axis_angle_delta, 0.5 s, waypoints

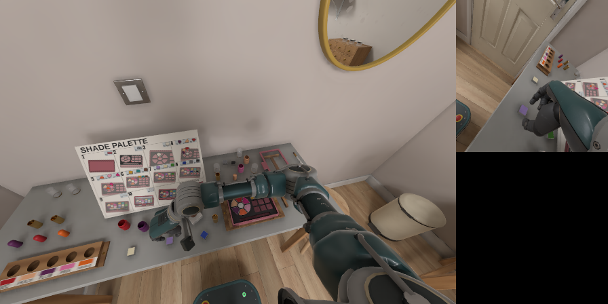R 324 144 54, 0 1 -100, -4 100 1, 20, tips 15 22 125, 15 71 126, 6 43 74, -9 40 66, -21 39 59. Base. Camera 132 -19 630, 68 -15 -72, -22 -98 0

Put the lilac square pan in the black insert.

position: 0.1 1.2 -3.4; rotation: 0.11 0.13 -0.99 1.2; gripper: 2.0; thumb: 0.0 0.0 0.0; index: 0.0 0.0 0.0; middle: 0.0 0.0 -0.1; ring: 0.0 0.0 0.0; little: 0.0 0.0 0.0
base: 0.0 0.0 0.0
